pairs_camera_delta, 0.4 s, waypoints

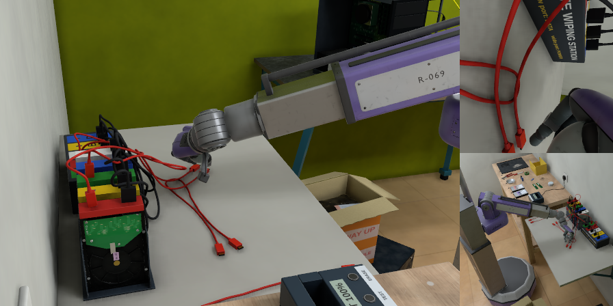R -72 21 1260, 33 35 88, -90 -15 40, 4, tips 15 31 122, 16 64 122, 6 36 87, -9 31 78, -19 32 71. Base. Camera 604, 2 -90 -43

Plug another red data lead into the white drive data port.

position x=+4 y=+18 z=+20 rotation rx=+0.0 ry=+2.2 rz=+1.0 grip=+1 thumb thumb_x=+0 thumb_y=+1 thumb_z=-1 index index_x=+0 index_y=+0 index_z=+0 middle middle_x=+0 middle_y=+0 middle_z=+0 ring ring_x=+0 ring_y=+0 ring_z=-1 little little_x=+1 little_y=+0 little_z=+0 | base forward=+0 left=+0 turn_left=+0.0
